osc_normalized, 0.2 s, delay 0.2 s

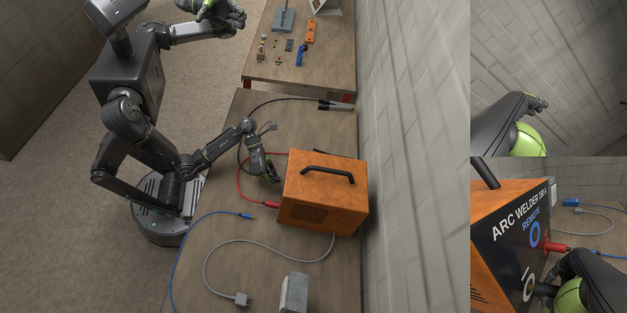R 554 -274 908, 61 -16 -77, -24 -97 1, 6, tips 14 33 123, 16 63 125, 6 45 63, -10 43 56, -22 41 51. L 364 -98 1441, 8 -99 9, -99 -9 -6, 96, tips 15 12 123, 21 -106 124, 4 -106 125, -13 -107 122, -28 -104 102. Camera 421 -876 1848, -2 60 -80, 100 2 -1

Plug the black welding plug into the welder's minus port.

[0.040, 0.004, 0.006, 0.046, -0.024, -0.077, 1.00, 0.000, 0.000, 0.000, 0.000, 0.000, 0.000, 0.000, 0.000, 0.000, 0.000, 0.000, 0.000, 0.000, 0.000, 0.000, 0.000, 0.000, 0.000, 0.000, 0.000, 0.000, -1.00, 0.000, 0.000, 0.000, 0.000, 0.000, 0.000, 0.000, 0.000, 0.000, 0.000, 0.000, 0.000, 0.000, 0.000, 0.000]
